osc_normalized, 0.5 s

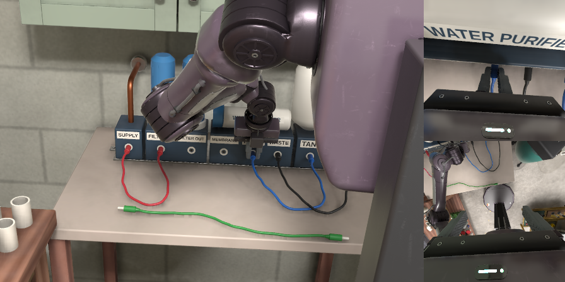R 374 44 587, 0 0 -100, 0 -100 0, 110. L 610 233 53, 40 5 -92, 11 -99 0, 13. Base. Camera -614 202 686, 89 10 -44, 14 -99 4

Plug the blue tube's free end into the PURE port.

[-0.005, -0.001, 0.002, 0.000, 0.000, 0.000, -1.00, -0.002, 0.001, 0.000, 0.001, 0.001, -0.007, 0.49, -0.005, -0.001, 0.001]
